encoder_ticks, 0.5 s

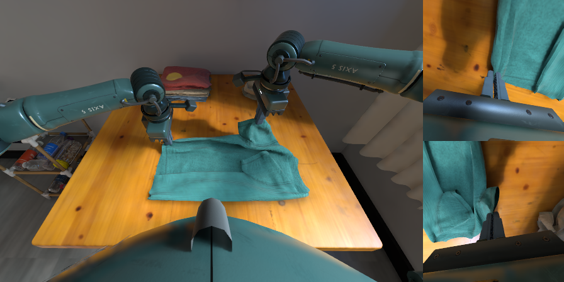R joints 93 36 -93 95 -93 83 -40, 513 -143 855, 13 4 -99, 98 16 14, 3. L joints 77 37 -83 104 -109 88 -24, 480 135 800, 17 0 -98, -98 0 -17, 4. Torso joints 279. Base. Head 0 48. Camera 108 0 1205, 67 0 -74, 0 -100 0
3108,2462,990,3127,991,2989,1587,3,2925,2472,1108,3231,806,3045,1771,4,279,0,0,2048,2048,2594

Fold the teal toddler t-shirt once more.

3141,2538,979,3332,963,2983,1814,3,2922,2506,1102,3332,753,3044,1839,4,278,0,0,2048,2048,2593
